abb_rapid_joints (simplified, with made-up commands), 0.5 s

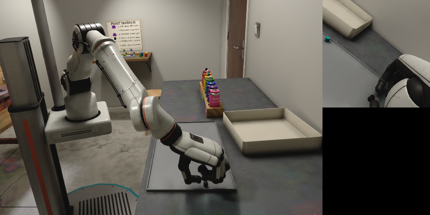R joints 72 48 72 37 54 -103, 417 -656 21, 9 -2 -100, 96 -28 9, 9, tips 24 45 154, 25 89 157, 9 62 105, -14 57 94, -30 55 85. Torso joints 481. Base. Camera 142 -1244 517, 23 90 -36, 96 -27 -6
MoveAbsJ [72.4,47.6,72.4,36.7,53.8,-102.7], v10, fine, tool0;
g_MoveTo 9.4;
Set_thumb [24.4,44.6,154.5];
Set_index [24.7,88.9,156.7];
Set_middle [9.0,61.6,105.2];
Set_ring [-13.8,57.0,93.9];
Set_little [-30.1,55.1,84.8];
Set_torso [480.6];
Set_base [0.0,0.0,0.0];

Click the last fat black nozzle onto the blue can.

MoveAbsJ [72.2,47.6,72.9,37.3,53.3,-103.0], v10, fine, tool0;
g_MoveTo 9.7;
Set_thumb [24.3,44.5,154.5];
Set_index [24.5,88.9,157.1];
Set_middle [8.8,62.1,105.1];
Set_ring [-13.9,57.1,93.9];
Set_little [-29.8,55.1,84.9];
Set_base [0.0,-0.2,0.0];
